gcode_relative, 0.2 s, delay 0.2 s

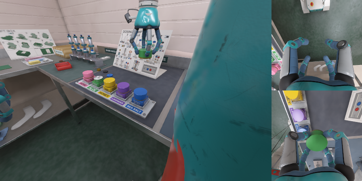R 298 -416 199, 1 0 -100, -78 -63 0, 49, tips 0 -31 123, 32 0 123, 0 31 123, -31 0 123. L 425 -11 137, 0 0 -100, -63 78 0, 61, tips 0 37 123, 37 0 123, 0 -37 123, -37 0 123. Base. Head -57 34. Camera 124 -75 274, 45 -69 -57, -84 -54 0

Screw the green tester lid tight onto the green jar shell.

T1 G91 G1 X23.8 Y26.4 Z-2.7 A-0.1 B0.1 C20.9 S34.2
T2 G91 G1 X0.0 Y0.0 Z0.0 A0.0 B0.0 C0.0 S60.9
